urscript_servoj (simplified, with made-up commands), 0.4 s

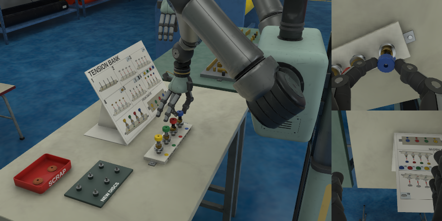R joints -26 146 27 84 -82 49 25, 528 -400 304, 0 0 -100, 0 100 0, 126, tips 0 -75 145, 23 74 147, 0 74 147, -23 74 147. L joints 133 -14 -121 103 -42 32 -96, 404 -115 85, 2 3 -100, -56 -83 -4, 21, tips 0 19 145, 23 -87 140, 0 -20 147, -23 -87 140. Torso joints 671. Base. Camera 89 1028 701, 27 -84 -46, -95 -30 -1
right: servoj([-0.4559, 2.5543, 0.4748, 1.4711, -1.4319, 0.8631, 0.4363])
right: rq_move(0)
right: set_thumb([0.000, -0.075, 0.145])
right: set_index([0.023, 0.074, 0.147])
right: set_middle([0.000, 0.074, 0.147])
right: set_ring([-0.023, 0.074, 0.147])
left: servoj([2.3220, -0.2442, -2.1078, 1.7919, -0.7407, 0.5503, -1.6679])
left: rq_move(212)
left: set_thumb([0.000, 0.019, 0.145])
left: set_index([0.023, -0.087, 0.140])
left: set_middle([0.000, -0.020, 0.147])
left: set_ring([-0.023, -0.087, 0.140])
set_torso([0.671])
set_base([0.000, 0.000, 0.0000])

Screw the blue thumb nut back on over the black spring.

left: servoj([2.3077, -0.2377, -2.0965, 1.7893, -0.7633, 0.5440, -1.7458])
left: rq_move(242)
left: set_thumb([0.000, 0.014, 0.144])
left: set_middle([0.000, -0.012, 0.145])
set_base([0.000, 0.000, -0.0001])
